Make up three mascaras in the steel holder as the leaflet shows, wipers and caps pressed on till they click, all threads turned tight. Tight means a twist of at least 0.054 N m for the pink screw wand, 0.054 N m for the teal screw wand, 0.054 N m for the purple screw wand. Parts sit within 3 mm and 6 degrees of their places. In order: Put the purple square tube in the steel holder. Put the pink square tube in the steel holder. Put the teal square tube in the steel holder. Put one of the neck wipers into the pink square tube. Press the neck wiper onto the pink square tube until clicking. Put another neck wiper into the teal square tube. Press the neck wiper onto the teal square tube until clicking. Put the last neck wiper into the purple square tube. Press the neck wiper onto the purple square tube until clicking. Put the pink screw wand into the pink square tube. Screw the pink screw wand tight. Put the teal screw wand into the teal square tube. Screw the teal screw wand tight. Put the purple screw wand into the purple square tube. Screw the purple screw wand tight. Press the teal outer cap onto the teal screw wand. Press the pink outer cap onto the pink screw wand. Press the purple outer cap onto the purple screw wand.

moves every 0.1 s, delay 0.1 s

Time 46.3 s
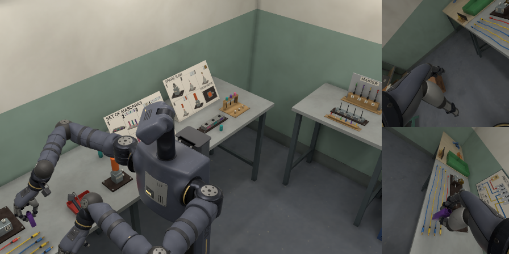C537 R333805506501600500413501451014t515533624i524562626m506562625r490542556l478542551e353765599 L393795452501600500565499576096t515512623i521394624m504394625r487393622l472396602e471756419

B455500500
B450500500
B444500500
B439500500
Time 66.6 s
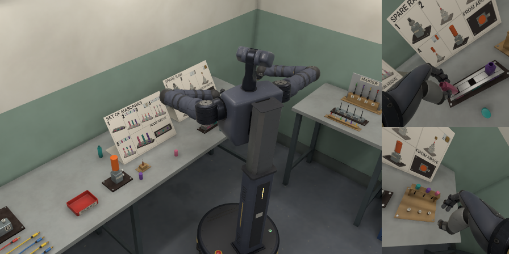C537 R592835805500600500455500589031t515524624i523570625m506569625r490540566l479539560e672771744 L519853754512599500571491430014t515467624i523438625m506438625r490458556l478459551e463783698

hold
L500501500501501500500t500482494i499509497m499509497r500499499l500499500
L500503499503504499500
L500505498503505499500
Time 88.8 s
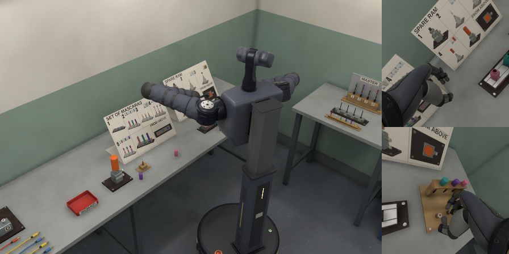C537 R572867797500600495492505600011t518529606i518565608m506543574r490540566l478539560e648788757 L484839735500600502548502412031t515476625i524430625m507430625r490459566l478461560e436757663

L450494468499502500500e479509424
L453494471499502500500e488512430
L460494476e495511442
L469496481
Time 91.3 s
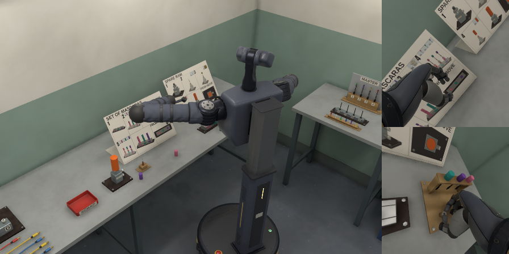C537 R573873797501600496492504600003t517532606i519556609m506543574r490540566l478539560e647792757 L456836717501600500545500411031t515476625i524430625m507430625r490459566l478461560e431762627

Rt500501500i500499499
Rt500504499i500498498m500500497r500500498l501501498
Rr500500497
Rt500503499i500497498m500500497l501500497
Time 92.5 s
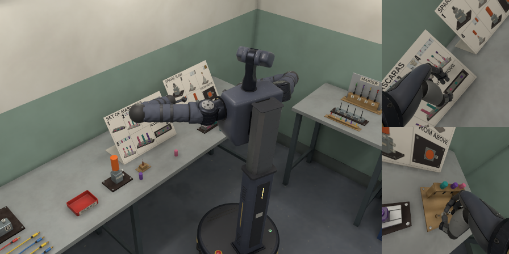C537 R569860795504600496493504600002t518533607i519555608m506545567r490541559l478540554e647787758 L457836717501600500545500411031t515476625i524430625m507430625r490459566l478461560e431762627

R456464466500499491500
R450475461500499491500e441498516
R447486458500500491500e432501512
R445494457500500491500e426506505
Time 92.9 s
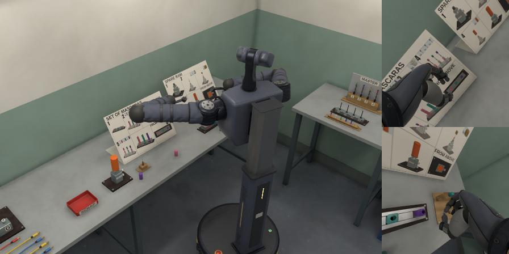C537 R549846778518598497493504600002t518533607i519555608m506545567r490541559l478540553e621785766 L456836718501600500545500411031t515476625i524430625m507430625r490459566l478461560e431762627

R445499457500500492500e424507497
R447503458500499492500e424496492
R451506460501499492500e428486488
R462511470501500494500e443492485
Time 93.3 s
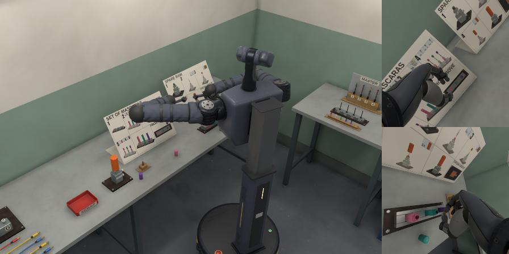C537 R527847760530595498492505600002t518533607i519555608m506545567r490541559l478540553e589784762 L456836718501600500545500411031t515476625i524430625m507430625r490459566l478461560e431762627

R478519482500500496500e468506487
R491520492e486510492
R498511498
hold
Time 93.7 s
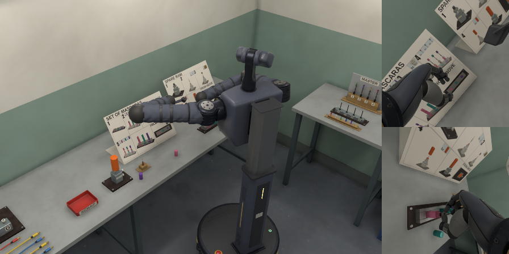C537 R521853755534594498493505600002t518533607i519555608m506545567r490541559l478540553e580786758 L456836718501600500545500411031t515476625i524430625m507430625r490459566l478461560e431763627

hold
hold
R501500500501501505500
R502500500501501510500
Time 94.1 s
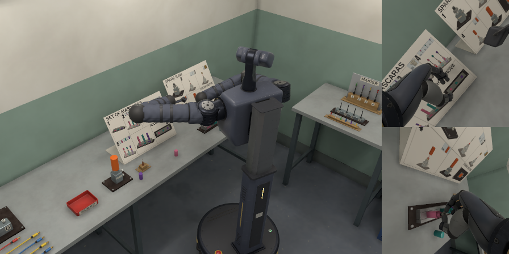C537 R521853755531595498493504600002t518533607i519555608m506545567r490541559l478540553e581786759 L456836717501600500545500411031t515476625i524430625m507430625r490459566l478461560e431763627

R502501499500501508500
R501501500
R499501500
R498501500
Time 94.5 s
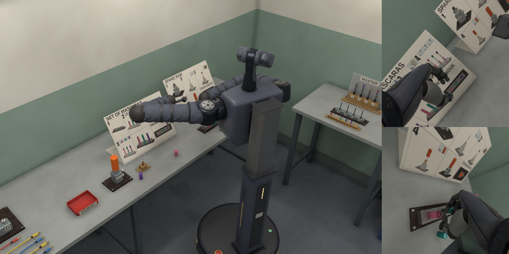C537 R521854755524597498494504600002t518533607i519555608m506545567r490541559l478540553e584787760 L457836718501600500545500411031t515476625i524430625m507430625r490459566l478461560e431763627

R498502500
R499501500500500501500
R501501500500500507500
R503502500500500514500
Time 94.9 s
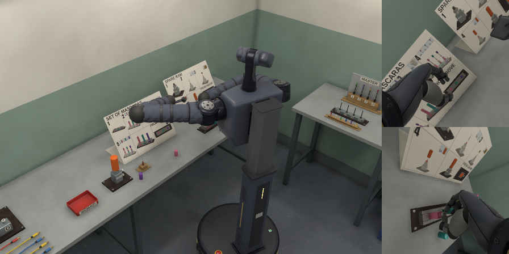C537 R520854754523597498493503600002t518533607i519555608m506545567r490541559l478540553e584787759 L456836717501600500545500411031t515476625i524430625m507430625r490459566l478461560e431763627

R505502500499500517500t500502498i501497499r499501500
R505502500499500516500
R504503500499500514500
R503503500499500512500
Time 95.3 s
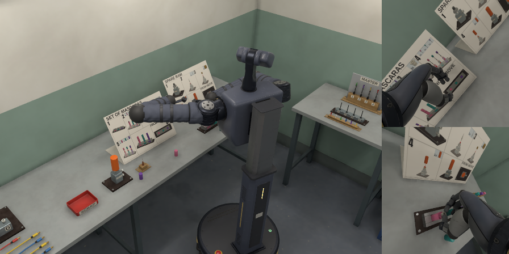C537 R521855755500600497493503600002t518533606i519555608m506545567r490542559l478540553e594789762 L457836717501600500545500411031t515476625i524430625m507430625r490459566l478461560e431763627

R502503500499500507500e512500502
R500504500
R500504500
hold
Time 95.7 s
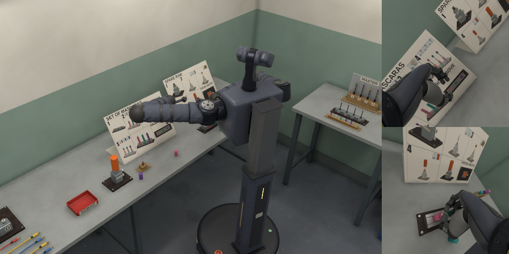C537 R521855755491600496492503600002t518533606i519556608m506545567r490542559l478540553e600790763 L457836717501600500545500411031t515476625i524430625m507430625r490459566l478461560e431762627

hold
R501502500
R501500500
R500499500
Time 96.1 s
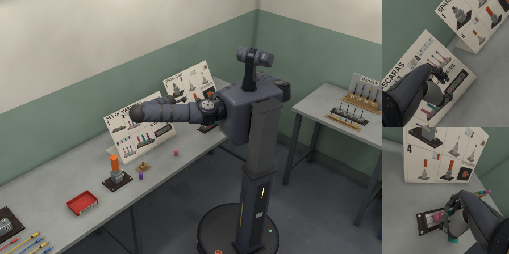C537 R521855755491600496492503600002t518533606i519555608m506545567r490542559l478540553e600790763 L456836717501600500545500411031t515476625i524430625m507430625r490459566l478461560e431763627

R500498500
hold
hold
hold
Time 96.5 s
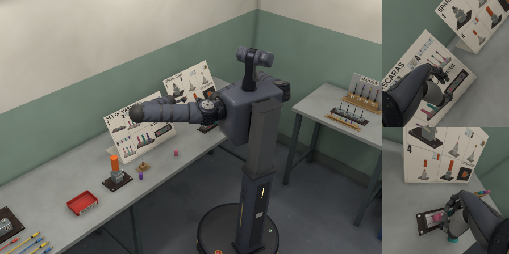C537 R521854755491600496492503600002t518534606i519556608m506545567r490542559l478540553e600790763 L456836717501600500545500411031t515476625i524430625m507430625r490459566l478461560e431762627

R500499500501500494500
R499498499501500488500
R498498499501500485500
R498498499502500485500
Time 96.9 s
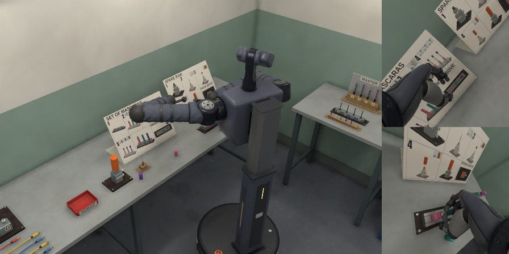C537 R521854754502600497493503600001t518534606i519556608m506545567r490542559l478540553e596789763 L456836718501600500545500411031t515476625i524430625m507430625r490459566l478461560e431762627

R499498499502499485500
R500499499501499486500
R500500500501500491500
R500501500
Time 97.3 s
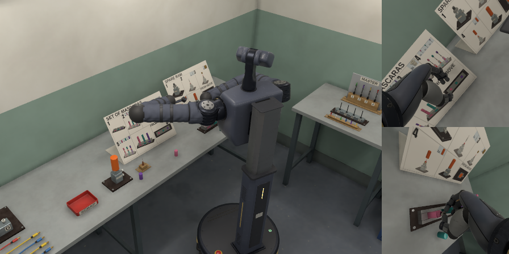C537 R522853754523597499492502600001t518534606i519556608m506545567r490542559l478540553e586787760 L456836717501600500545500411031t515476625i524430625m507430625r490459566l478461560e431762627

R500502500
R499502500
hold
R499501500500500501500
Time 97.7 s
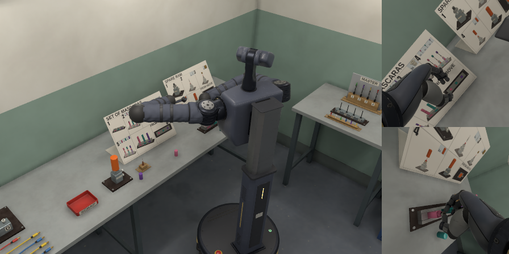C537 R521854754524597500493502600001t518534606i519556608m506545567r490542559l478540553e584787760 L456836718501600500545500411031t515476625i524430625m507430625r490459566l478461560e431762627

R501501500500500507500
R503502500499500513500e521501507
R504502500498500516500
R504502501499500517500
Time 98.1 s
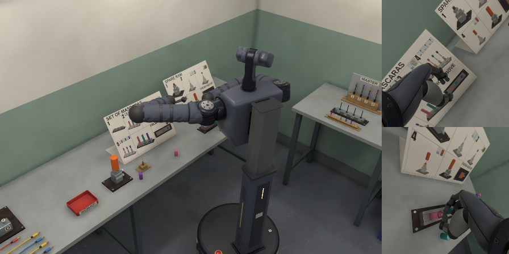C537 R521854754512599499492502600001t518534606i519556609m506545567r490542559l478540553e588788761 L456836717501600500545500411031t515476625i524430625m507430625r490459566l478461560e431762627

R504502500499500515500
R503502500499500512500
R501503500
R500503500500500502500
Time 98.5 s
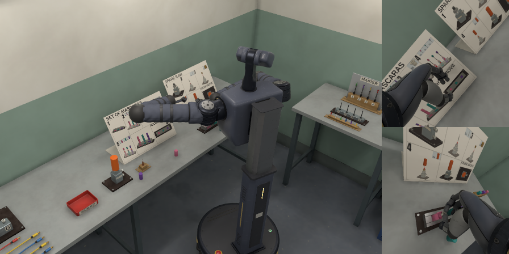C537 R522855754492600497492502600001t518535605i519556609m506545567r490542559l478540553e600790763 L456836717501600500545500411031t515476625i524430625m507430625r490459566l478461560e431762627

hold
hold
Rt499499501i500495497
hold
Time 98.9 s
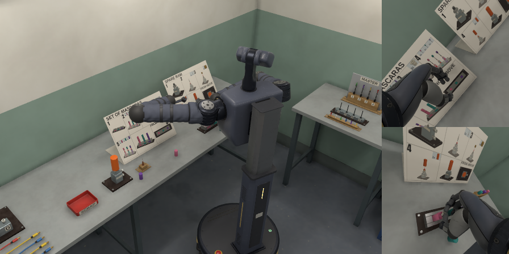C537 R522855754491600497492502600000t518535604i519556609m506545567r490542559l478540553e600790763 L456836717501600500545500411031t515476625i524430625m507430625r490459566l478461560e431762627

Ri500496497
Rt500500501i501499499
Rt501500500i500501500
Rt500498500i500503500
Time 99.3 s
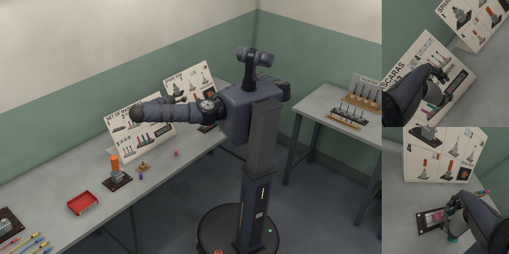C537 R522855754491600497492502600001t517535604i519556609m506545567r490542559l478540553e600790763 L456836717501600500545500411031t515476625i524430625m507430625r490459566l478461560e431762627

Rt500496500i500504500
Rt500495501i500505500
Rt500498501i499506500m500500502r500500502l500500502
Rt500500501m500499505r500499504l501498503
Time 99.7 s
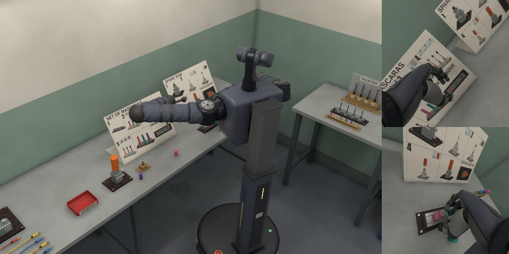C537 R522856754491600497492502600008t517530605i519562609m506545567r490542559l478540554e600791763 L456836717501600500545500411031t515476625i524430625m507430625r490459566l478461560e431762627

Rt500501501i499502499r500499505l501498503
R500499500m500499505r500498503l501499503
R500498500m500500503r500500502
R500498500501500498500r500500502l500500502
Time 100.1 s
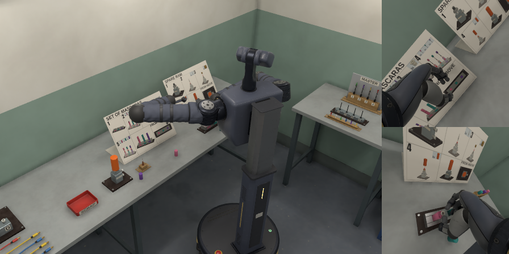C537 R522855754491600497492502600008t517531606i518564608m506543573r490540564l479539557e600791763 L456836718501600500545500411031t515476625i524430625m507430625r490459566l478461560e431762627

R499498500501500495500
R499499500501500493500
R499499500501500494500l500500501
R499500500501500496500
